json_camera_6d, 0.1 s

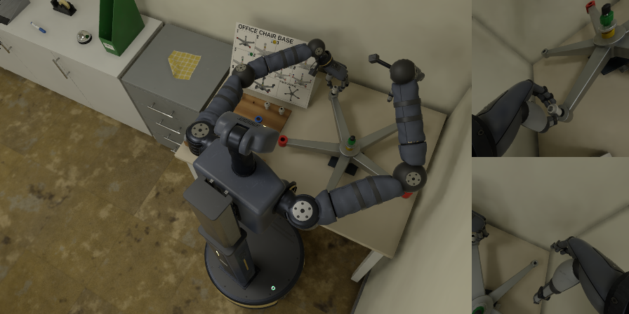R 564 -241 1336, 11 46 88, 65 -70 29, 96, tips 15 -12 123, 21 106 124, 4 106 125, -13 107 122, -28 104 102. L 431 -303 1678, 11 46 88, -93 -28 26, 19, tips 15 -30 124, 24 -65 125, 6 -65 125, -10 -43 56, -22 -42 51. Base. Camera 2300, -11 -46 -88
{"right": {"position": [0.564, -0.241, 1.336], "rotation": [-0.755, -0.539, 0.373, 0.647, -0.705, 0.291], "gripper": 0.096, "thumb": [0.015, -0.012, 0.123], "index": [0.021, 0.106, 0.124], "middle": [0.004, 0.106, 0.125], "ring": [-0.013, 0.107, 0.122], "little": [-0.028, 0.104, 0.102]}, "left": {"position": [0.431, -0.303, 1.678], "rotation": [-0.363, 0.842, -0.398, -0.926, -0.277, 0.257], "gripper": 0.019, "thumb": [0.015, -0.030, 0.124], "index": [0.024, -0.065, 0.125], "middle": [0.006, -0.065, 0.125], "ring": [-0.010, -0.043, 0.056], "little": [-0.022, -0.042, 0.051]}, "base": [0.000, 0.000, 0.000]}

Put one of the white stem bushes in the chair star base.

{"right": {"position": [0.563, -0.241, 1.335], "rotation": [-0.755, -0.539, 0.373, 0.647, -0.705, 0.291], "gripper": 0.096, "thumb": [0.015, -0.012, 0.123], "index": [0.021, 0.106, 0.124], "middle": [0.004, 0.106, 0.125], "ring": [-0.013, 0.107, 0.122], "little": [-0.028, 0.104, 0.102]}, "left": {"position": [0.429, -0.297, 1.685], "rotation": [-0.364, 0.842, -0.399, -0.925, -0.277, 0.258], "gripper": 0.005, "thumb": [0.016, -0.046, 0.119], "index": [0.023, -0.056, 0.122], "middle": [0.006, -0.057, 0.122], "ring": [-0.011, -0.043, 0.056], "little": [-0.021, -0.041, 0.052]}, "base": [0.000, 0.000, 0.000]}
